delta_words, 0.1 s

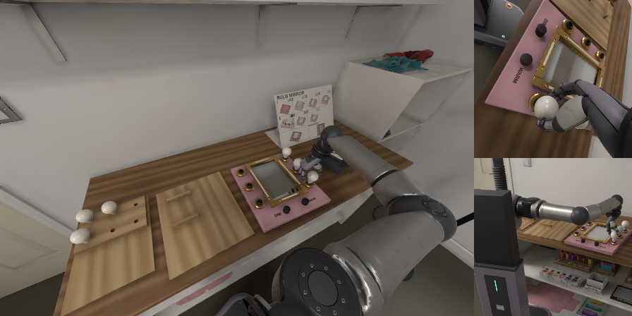R 318 510 441, 48 88 4, -88 48 6, 39, tips 12 13 105, 20 65 105, 5 65 105, -8 34 50. Base. Head -40 43. Camera 600, 0 68 73, 100 0 0

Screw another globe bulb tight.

R right 0 cw 37 close 15t503516497i499492499m500492498r500501498
